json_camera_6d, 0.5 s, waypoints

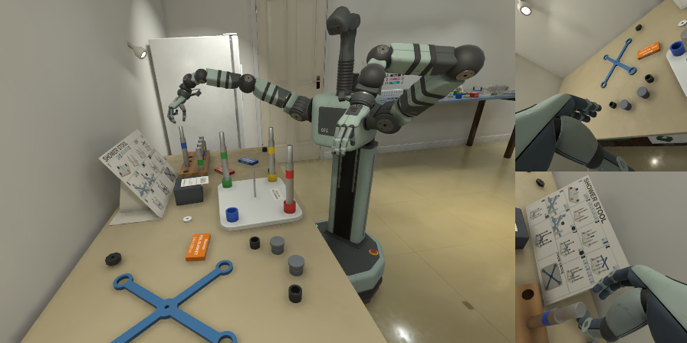R -394 -257 1245, 6 91 41, -79 29 -54, 36, tips 12 15 104, 20 64 106, 5 64 105, -9 34 55. L 246 -70 704, 5 92 40, 71 -31 63, 81, tips 13 10 103, 18 -89 104, 3 -89 105, -11 -90 102. Base. Camera 521, -5 -92 -40
{"right": {"position": [-0.394, -0.257, 1.245], "rotation": [0.614, 0.289, -0.735, -0.787, 0.291, -0.543], "gripper": 0.036, "thumb": [0.012, 0.015, 0.104], "index": [0.020, 0.064, 0.106], "middle": [0.005, 0.064, 0.105], "ring": [-0.009, 0.034, 0.055]}, "left": {"position": [0.246, -0.070, 0.704], "rotation": [-0.699, -0.248, 0.671, 0.713, -0.314, 0.627], "gripper": 0.081, "thumb": [0.013, 0.010, 0.103], "index": [0.018, -0.089, 0.104], "middle": [0.003, -0.089, 0.105], "ring": [-0.011, -0.090, 0.102]}, "base": [0.000, 0.000, 0.000]}

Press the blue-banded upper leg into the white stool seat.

{"right": {"position": [-0.392, -0.241, 1.251], "rotation": [0.607, 0.290, -0.740, -0.793, 0.290, -0.536], "gripper": 0.036, "thumb": [0.012, 0.015, 0.104], "index": [0.020, 0.064, 0.105], "middle": [0.005, 0.065, 0.105], "ring": [-0.009, 0.034, 0.055]}, "left": {"position": [0.246, -0.070, 0.704], "rotation": [-0.699, -0.250, 0.670, 0.713, -0.313, 0.627], "gripper": 0.081, "thumb": [0.013, 0.010, 0.103], "index": [0.018, -0.089, 0.104], "middle": [0.003, -0.089, 0.105], "ring": [-0.011, -0.090, 0.102]}, "base": [0.000, 0.000, 0.000]}
